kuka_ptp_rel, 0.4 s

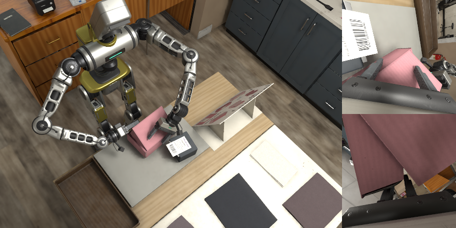R joints 47 59 -82 103 -8 42 -4, 376 -73 127, 4 100 -6, -44 -3 -90, 26. L joints 85 22 -103 75 -54 43 4, 511 -38 111, 0 -69 -73, -49 -63 60, 84. Torso joints 468. Base. Camera 995 -516 1546, -33 38 -86, 64 76 9

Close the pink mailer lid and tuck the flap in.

R: PTP_REL {A1 -0.07, A2 0.08, A3 -0.12, A4 0.22, A5 0.12, A6 -0.16, A7 0.42}
R: GRIP(25.9)
L: PTP_REL {A1 -0.21, A2 0.04, A3 0.19, A4 0.00, A5 -0.06, A6 -0.03, A7 -0.67}
L: GRIP(83.9)
